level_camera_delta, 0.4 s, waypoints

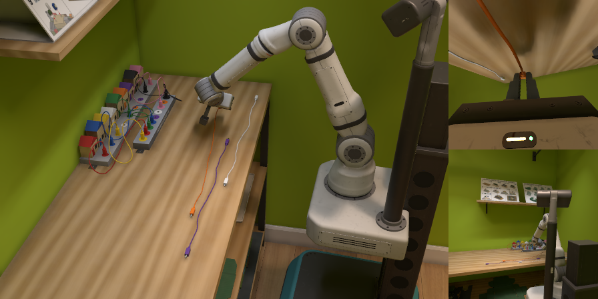R -23 1018 1738, 16 65 74, -95 -11 30, 10. Base. Camera 1080, -1 57 82, 100 1 0

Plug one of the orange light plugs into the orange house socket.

R415436513466542549490 B500500500
